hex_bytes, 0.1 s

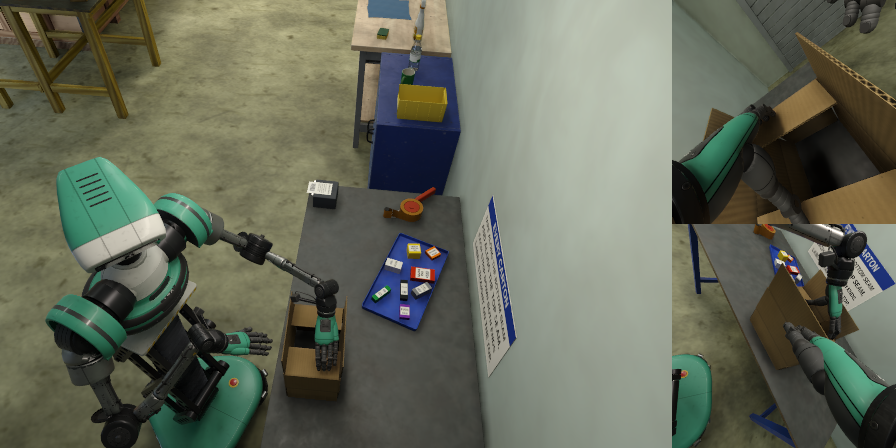R -269 1401 651, -10 99 -5, 88 11 46, 30, tips 55 104 75, 27 144 97, 5 154 102, -17 141 102, -40 123 85. L -5 1475 714, 1 100 0, 0 0 100, 96, tips 14 36 106, 21 -130 107, 4 -131 108, -13 -131 104, -31 -124 85. Base. Camera 2457, 2 76 65, 100 -3 0

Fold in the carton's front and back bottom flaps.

800800800800800800AFB8008008008008008008008008008008008008008008008027FC81780B80182700A800800800800800800800800800800800800800800800800800800
